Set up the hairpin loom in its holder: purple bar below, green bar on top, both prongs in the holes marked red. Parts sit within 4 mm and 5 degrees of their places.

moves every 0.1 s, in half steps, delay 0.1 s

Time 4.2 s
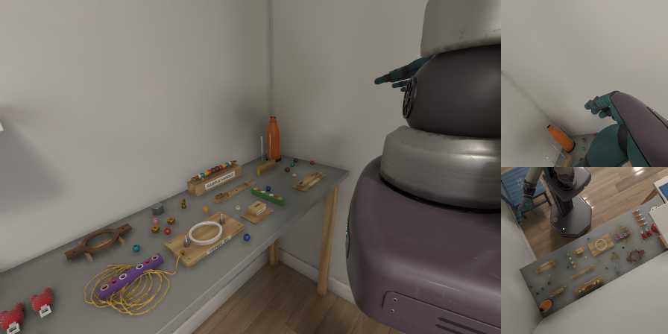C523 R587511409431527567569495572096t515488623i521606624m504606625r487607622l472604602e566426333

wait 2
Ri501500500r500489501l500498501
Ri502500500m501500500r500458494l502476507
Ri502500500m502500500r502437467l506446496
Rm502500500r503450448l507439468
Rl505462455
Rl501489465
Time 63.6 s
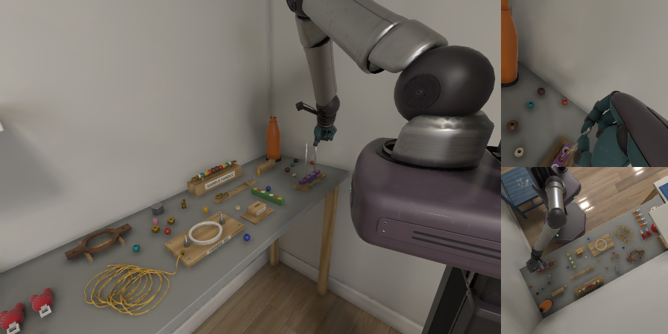C523 R566579485485597517550492586000t518536606i519552608m507545562r490542556l478542551e534463404

hold
hold
hold
hold
Rt500503499i500497499
Rt500500499i500499500
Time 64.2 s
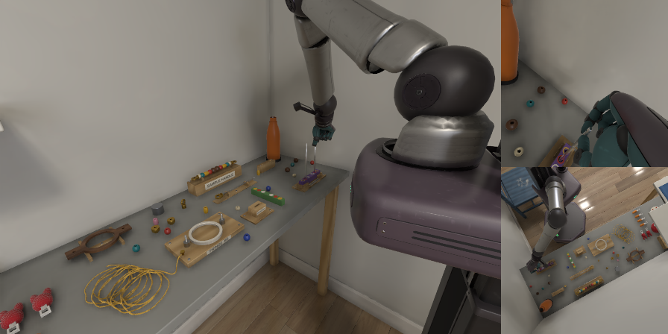C523 R565580485487598516550493586000t518536606i519552608m507545562r490542556l478542551e533463404

Rt500498500i500502500
Rt500496500i500504500
Rt500490500i499514499m500499503r500499502l500499501
Rt500491501m500499506l501497503
Rt500496500i499509500m500500507r500499506l500499503
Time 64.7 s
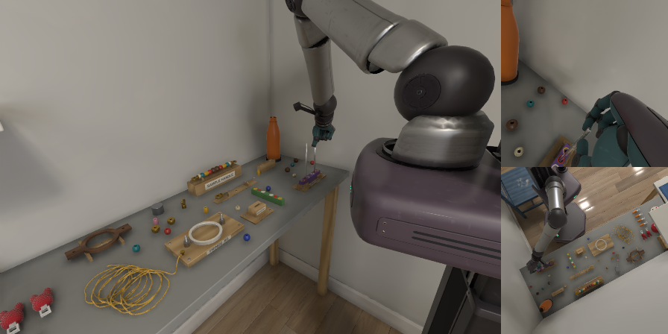C523 R565580485487598516550493586013t517527606i518564607m507544565r490541558l478541553e533463404

Rm499500506r500499504l501499505
R501486496i499500500m499500505l501499504
R505464493t500501500m500499504r500500502l501499504
R505438491r500500502l500500502
R508418490m500500502r500500502l500500502
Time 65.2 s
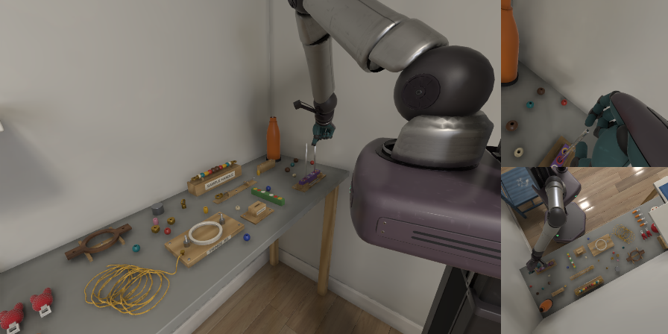C523 R566575485487598516550493586013t518527606i517567608m506543573r490540563l478539558e535459402

R508414490r500500502
R507424492r500500502
R505444493
hold
hold
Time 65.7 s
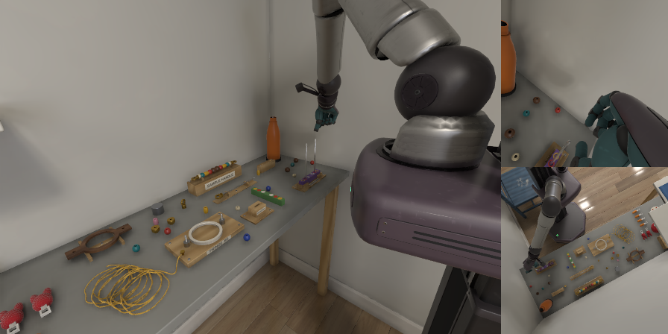C523 R567561484487598516550493586013t518527606i517567608m506544574r490540566l478539560e543448394

R501496498
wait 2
Rt500499501i500501502m500500501
Rt500494509i499509511m500501509
Rt500482517i500522517m499514535
Rt499470516i502532513m499537547
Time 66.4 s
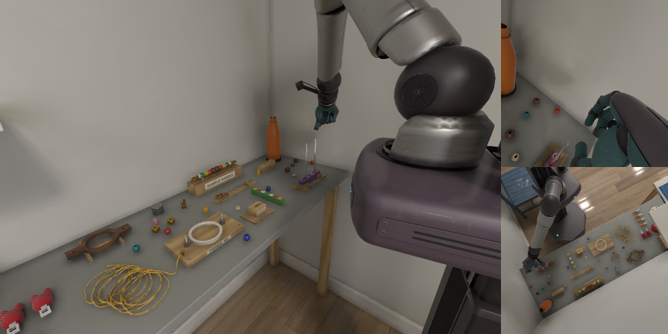C523 R567561484487598516550493586020t518524612i516573616m506544581r490540566l478539560e544448394

Rt499470508i505527505m501557538
Rt498479500i505515500m501542517
Rt498490498i505505499m501526501
Rm500512499
hold
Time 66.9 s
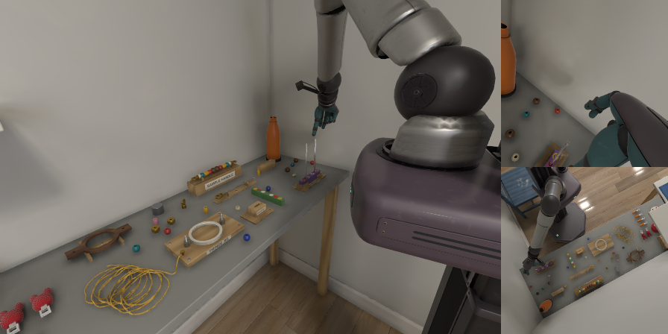C523 R567561484487598516550493586096t515489623i523604625m506601626r490540566l478539560e544448394

R496500486501502503500t500511501i501489500m500488500
R487502466502502505500t500511501m500489500
R473506439506506508500t500514500i500490499m500489499
R462510415506508513500t500511500i500490500m500488500e426502451
R451514398507510515500t500512500i500488500m500488500
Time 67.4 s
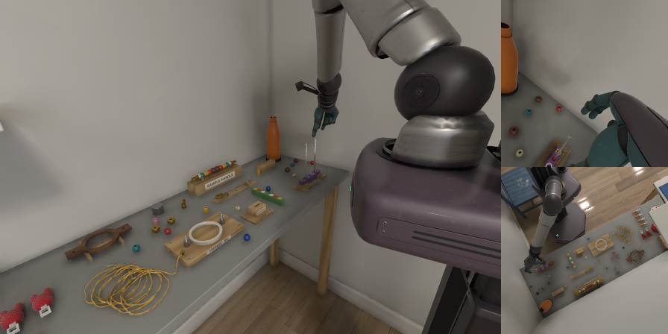C523 R564562478484597518552493585074t515502624i524591625m506593625r490540566l478539560e537447390

R446518390509510518500t500514500i500488500m500488500
R437528389509510518500t500512500i500489500m500488500
R431538395509510518500t500510500i500495500m500489500
R425550406509510518500t500502500i500495500m500495500
R420560419509510518500t500502500i500496500m500497500
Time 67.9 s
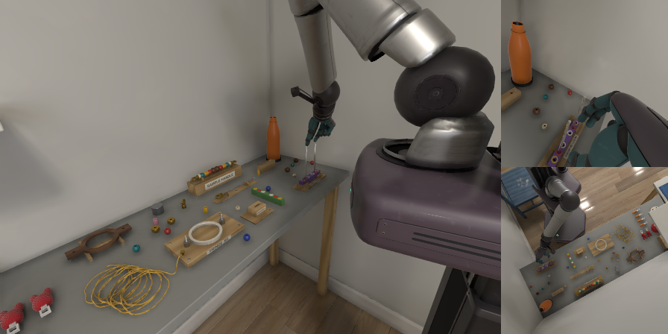C523 R550567457474593525558495581039t515520624i524575626m506573625r490540566l478539560e517452377

R416570432509510518500i500498500e397580449
R412576443507510517500t500507499i499497499m500495499r500500499l501500499
R410582449507510515500t500503500i500498500m500498500r500500501l501500500
R408584453507508515500t500508499i500495500m500496499r500500499l500500498
R415584459508508513500t500498500i500501500m500502500r500500501l500500501
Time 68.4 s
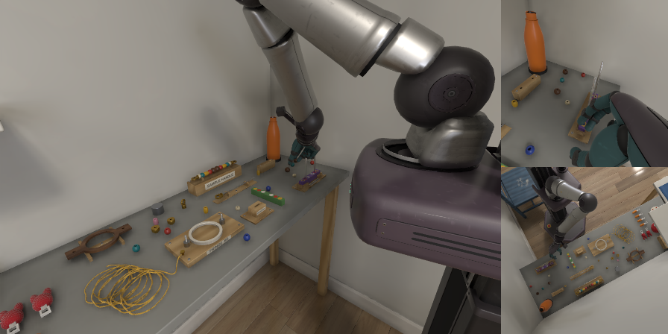C523 R532582444465588532564497576031t515524624i524570625m506569625r490540566l479539559e497470365

R423580466506506513500
R438572476503506510500l500500501
R460562488502504507500
R478546496
R491528501
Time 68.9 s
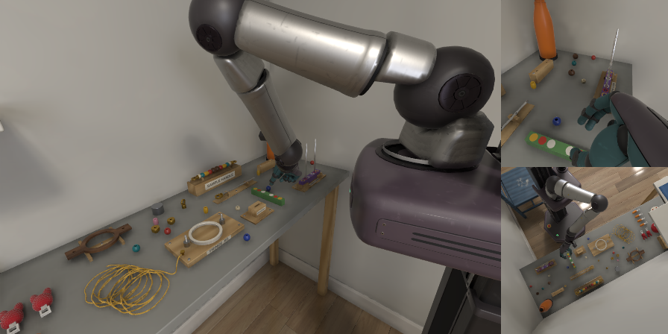C523 R518597439460584537568500573034t515522624i523571625m506571625r490540566l478539560e488486357

hold
hold
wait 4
R503500503
Re498504499
hold
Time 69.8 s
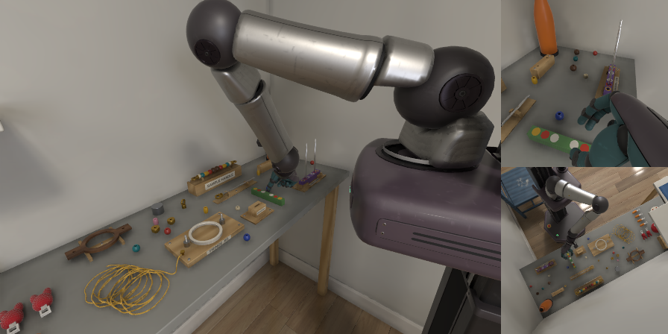C523 R517600439460584537568500573034t515522624i523572625m506571625r490540566l478539560e488488357

hold
hold
hold
R493518508
R486536516
R477550522
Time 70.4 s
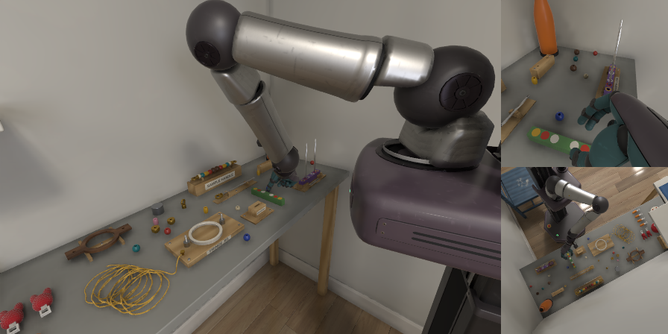C523 R516601440460584537568500573034t515522624i523572625m506571625r490540566l478539560e487491357

R477552524
R477548522
R483542519
R489528513
R495516507
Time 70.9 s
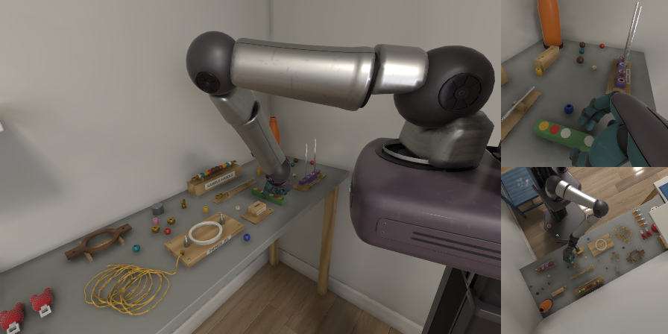C523 R512611444460584537568500574034t515522624i523572625m506571625r490540566l478539560e485501359

hold
R502500501500498500500
hold
hold
hold
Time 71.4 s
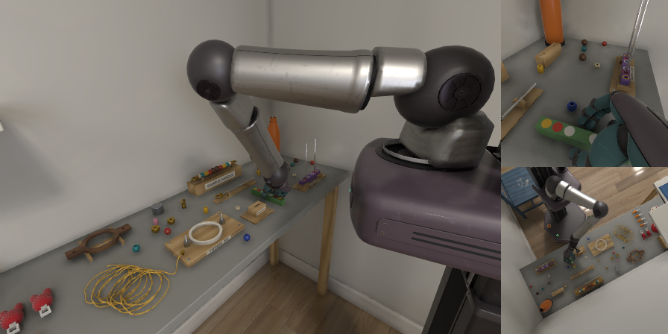C523 R511612445460584537567500574034t515522624i523572625m506571625r490540566l478539560e485501359

Rt500504500i500496500m500496500
hold
Rt500504500m500496500
Rt500503500i500496500m500496500
Rt500503500m500496500
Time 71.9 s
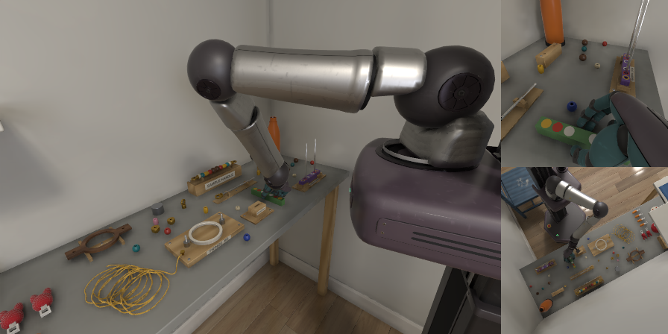C523 R511612445460584537567500574025t515527624i523567625m506566625r490540566l478539560e485501359

Rt500503500i500496500m500496500
Rt500503500i500496500m500496500
Rt500503500i500496500m500496500
Rt500501500i500496500m501500500
Ri500501500m501500500
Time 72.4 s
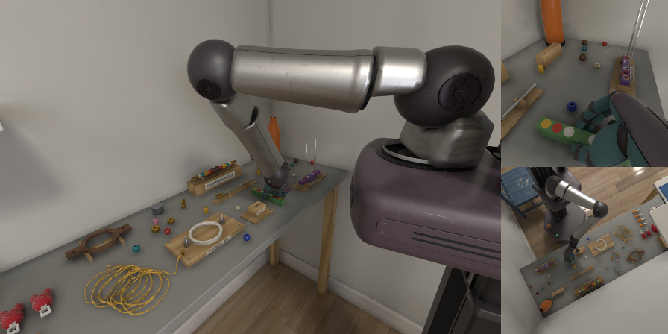C523 R511612445460584537567500574019t515529624i524562625m507562625r490540566l478539560e485501359

Rt500507498i500498499m500497498r500500499l501500499
Rt501514496i499495498m499493497r500500497l501500497
Rt501517495i499492498m499492497
Rr500500497l501500497
R502486501m500492497r500500497l501501497
R502460501e503468491
R505430504500506500500i499492497r500500497l500500498
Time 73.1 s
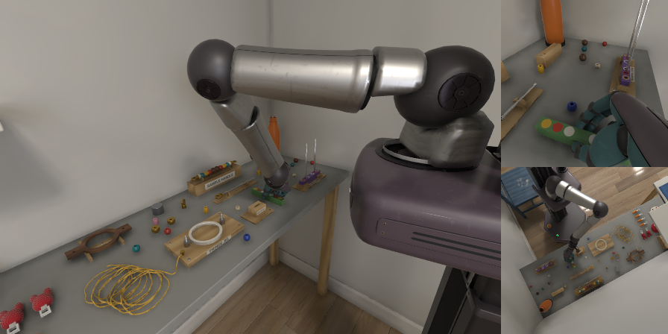C523 R511612445460584537567500574015t515531624i524561625m506561625r490540562l479540555e486500359

R514404509500512500500r500501497l500500498
R526400516499524502500
R539410522500534500500r500501498l500501498
R545426529500544500500
R548438532500548500500
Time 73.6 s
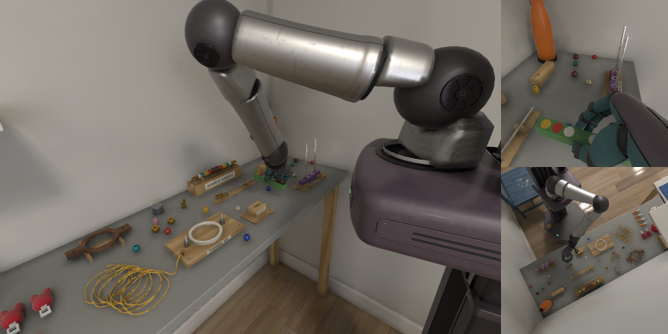C523 R516594448466584542577500564015t515531624i524561625m506561625r490541558l479540552e487487353

R546444531500548500500r500501499l500501499
R548446532500548500500
R548446534500548500500
R548446534502548501500r499501499
R549446534502548501500
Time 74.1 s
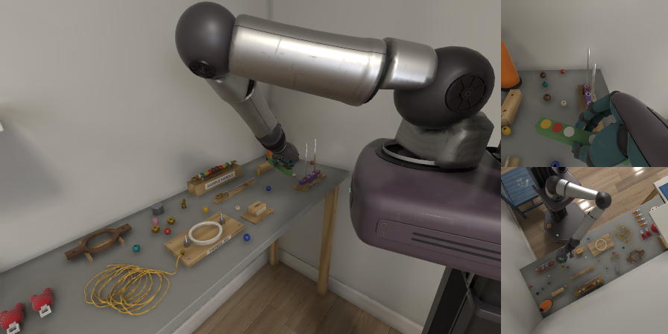C523 R526582455482584551594500534015t515531624i524561625m506561625r490542557l478541551e485494347

R549448534500548500500e495530520
R549448534500550500500e499524534
R549450534500550500500
R549452536500550500500
R551452537500548500500
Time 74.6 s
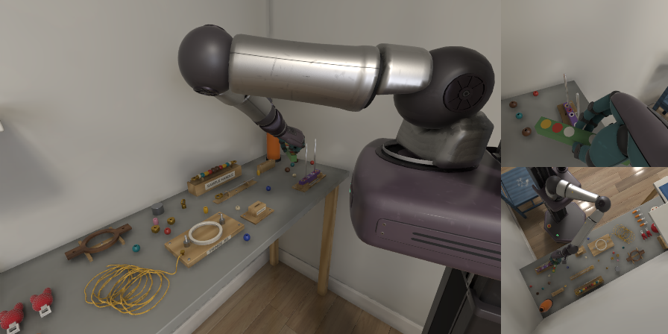C523 R536572462500584555600500499015t515531624i524561625m506561625r490542556l478541551e485499354

R551454537500548500500
R551456537500548500500
R551462535500548500500
R551466537500548500500
R551472537500548500500
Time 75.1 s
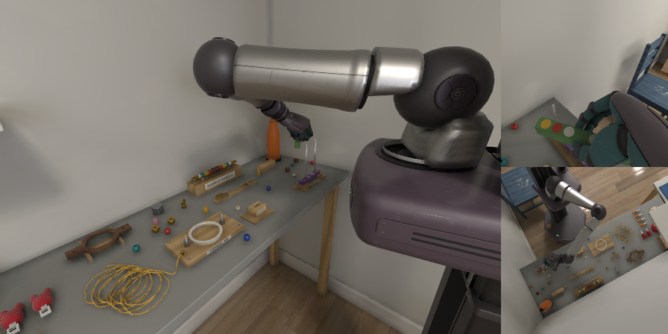C523 R547563470519584551594500465015t515531624i524561625m506561625r490542556l478541551e488501369

R549478536500548500500
R548490534500546500500
R543500530500540500500
R533508522500530500500
R519506513
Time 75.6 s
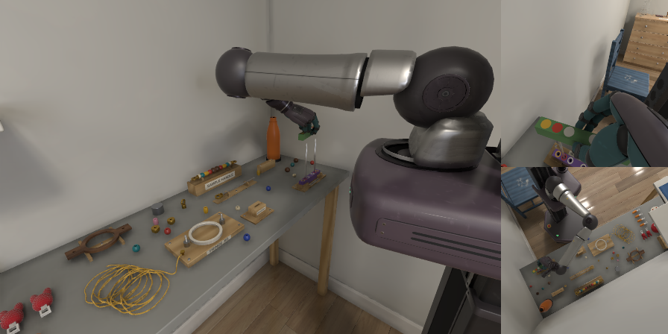C523 R556560477534584542578500437015t515531624i524561625m506561625r490542556l478541551e496504387

hold
hold
hold
hold
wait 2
R501498496
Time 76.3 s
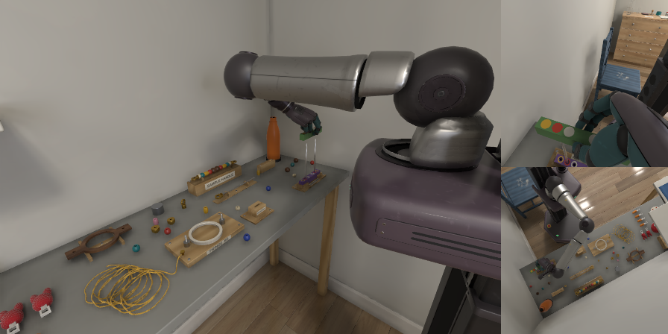C523 R558561478536584541575500434015t515531624i524561625m506561625r490542556l478541551e497505389

hold
hold
Rt503516495r500501499
hold
hold
R503506499492502510500
